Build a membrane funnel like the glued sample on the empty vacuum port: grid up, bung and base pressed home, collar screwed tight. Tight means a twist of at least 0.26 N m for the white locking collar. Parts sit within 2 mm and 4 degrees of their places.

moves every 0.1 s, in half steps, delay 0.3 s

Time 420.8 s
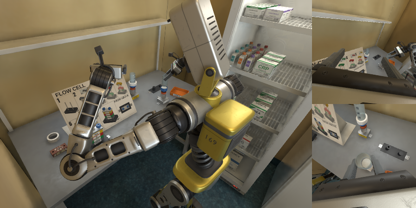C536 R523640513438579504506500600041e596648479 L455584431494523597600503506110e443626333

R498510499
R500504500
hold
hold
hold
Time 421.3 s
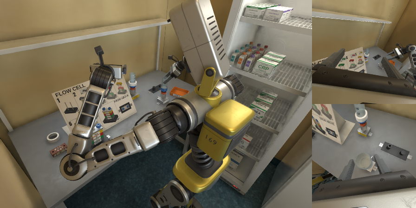C536 R522644513438579504506500600060e598650477 L455583431494523597600503506110e443626333

R500478500500500500511 L486514493496498499500
R501456503500500500526 L469532486492498499496
R502438505501496496500e487458536 L451548478488496498500
R504436512503488492500e500438547 L438560473484494496497
R509460527502480488500e511432547 L430566470482494496500
R514490537502474484500e513438539 L429570467480494497500
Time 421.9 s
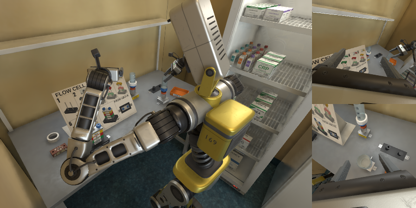C536 R523636513439579503505500600086e595645482 L448590428492528596600502507106e446628328

R515502542502472484500e509442533 L429570467480494497500
R517502540504470484500e502444529 L427570467480494497495
R517502540504470482500e497442525 L427570467482494496500
R516504542504472482500e490444522 L429570467482494496497
R516506542506472483500e486444520 L429570467480492497500
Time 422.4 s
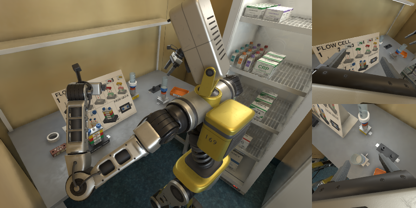C536 R526631523452587492480498598086e597628492 L429609419489545589599500512098e452633320

R516510542507472481500e484448515 L429570467480492497497
R518512543509472482500e480450514 L430568466482494498500
R516516544511472483500e479456509 L430568466482494498497
R516518544513472483500 L429570467481494495500
R516520544515472482500 L427568467481492495500
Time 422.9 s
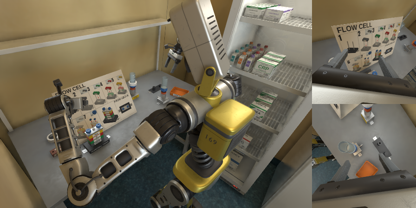C536 R531634534471595486454499589086e593613497 L409628410486560579598499518092e453633317

R516522544515474482500 L429568467482492498500
R516522544514474484500 L430570470482494498495
R514520543514474484500 L430572481482494498500e481502540
R513518541512476485500 L433576492484494498500e480510554
R510514531509482488500 L438578511486494497500
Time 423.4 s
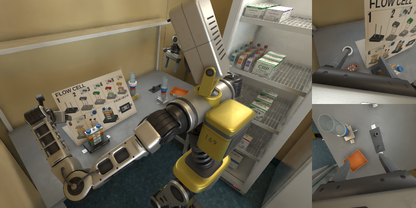C536 R535639547490599493432498574086e586606498 L389647401485573566597499524084e450630320

R508510520507480492500 L445576527488496498500
R503506510505450498500 L454570543492498499500
R500502504503418499500 L464560551496498500497
R500500500500402500500 L477544545497498501497
R500498500500398500500 L488528534
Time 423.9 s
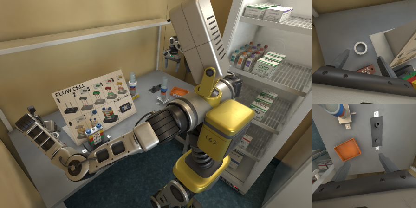C536 R538643554500600500414500551086e580603497 L373668405485581556596499527084e444632340

R502500501500398500500 L494514521
R500500500500406500500 L497506509
R500500500500442500500 L499502504
R500498500500480500500
hold
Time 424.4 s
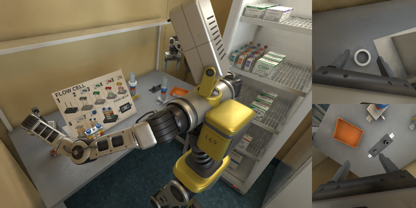C536 R538643554500600500408500461086e580602497 L369676412484582555596500528081e443631350

hold
L500514500
L501528503
L501532503
L500530500
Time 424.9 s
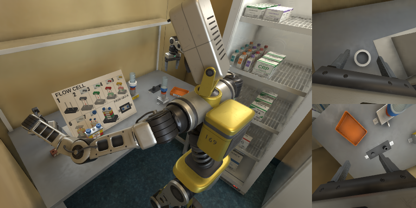C536 R538643554500600500412500453086e580602497 L369677412484582555596500528081e443632351

L500528500
L500524500
L500514500
hold
hold
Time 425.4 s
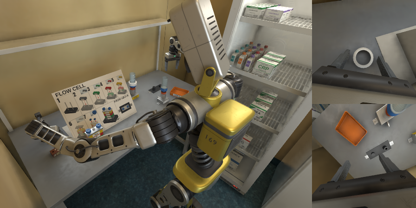C536 R538643554500600500412500453086e580602497 L369685413484582555596500528081e444633353

L500500500500500500465
hold
hold
hold
hold
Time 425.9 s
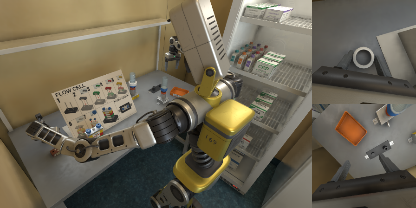C536 R538643554500600500412500453086e580602497 L370686413484582555596500528057e444633353

hold
R500500500500458500500 L500478500
R500500500500414500500 L501454496
R500500500500398500500e506490500 L511434483
R500500500500398500500 L524422468e506502436
R501500498500400500500 L535420451
R501500498500400500500 L543426441
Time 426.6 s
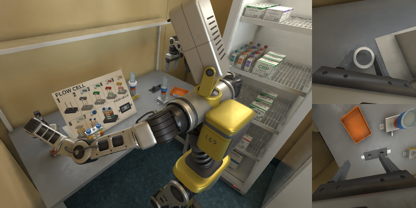C536 R538643554500600500447500416086e581601498 L370677411484582555596500528057e444632348

R500500500500398500500 L548428439
R500500500500398500500 L551428442
R500500500500398500500 L562428454501502498500
R500500500500398500500 L572430473501504498500e522474435
R499500502500398500500 L580442504501506498500
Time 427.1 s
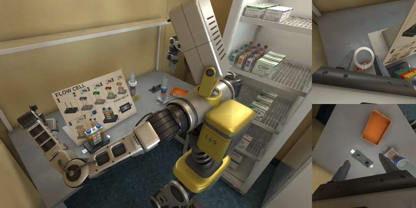C536 R538643554500600500539500408086e581601498 L382656396483582555596501528057e447628324

R499500502500406500500 L584456531503508499500
R500500500500442500500 L582474556502510501500
R500500500 L576486571502510501500
R500502500500498500500 L571492579503510499500e486516539
L570496581503510499500e485526552
